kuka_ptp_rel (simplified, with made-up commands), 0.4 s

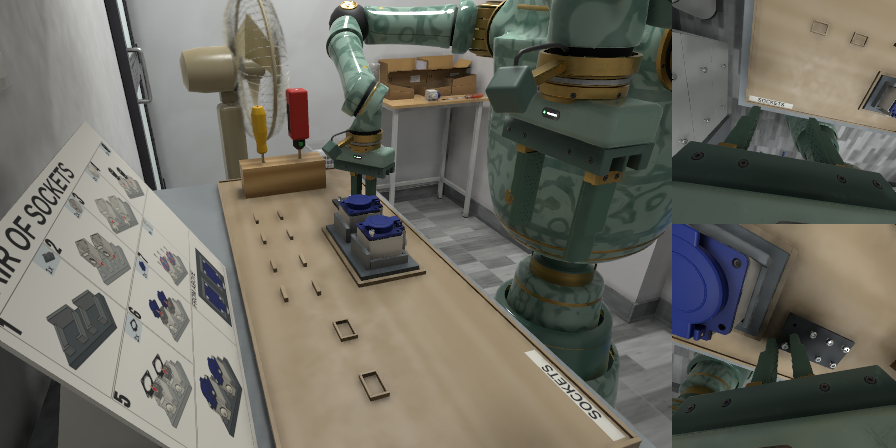R joints 104 34 -116 116 -119 80 -158, 408 -133 877, 0 0 -100, 62 -78 0, 18. L joints 104 72 -82 118 142 -125 91, 409 340 1051, 0 -1 -100, 1 -100 1, 62. Torso joints 307. Base. Camera 699 623 1236, -26 -86 -44, -95 30 -2

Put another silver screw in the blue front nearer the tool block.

R: PTP_REL {A1 -0.11, A2 -0.18, A3 -0.04, A4 -0.35, A5 0.12, A6 -0.05, A7 -0.15}
R: GRIP(0.0)
